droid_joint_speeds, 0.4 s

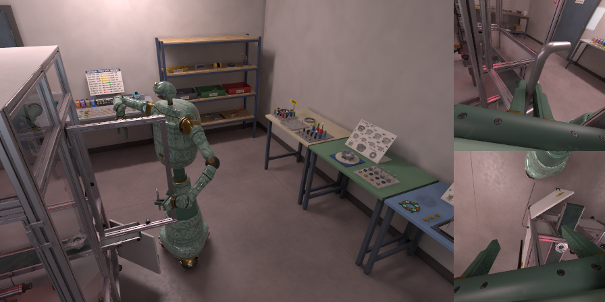R joints 110 73 -93 141 -117 114 -148, 288 -273 1293, 9 0 -100, 1 100 0, 110. L joints 19 65 -45 72 -40 71 -135, 423 358 1085, 41 -87 -27, -91 -42 0, 13. Torso joints 549. Base. Camera 1072 1592 2198, -63 -61 -49, -70 72 0

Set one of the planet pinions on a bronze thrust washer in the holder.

[0.00, 0.00, 0.00, 0.00, 0.00, 0.00, 0.01, 0.00, -0.01, 0.02, 0.01, -0.01, 0.01, 0.03, -0.02, 0.64, 0.000, 0.000, 0.000, 0.000]
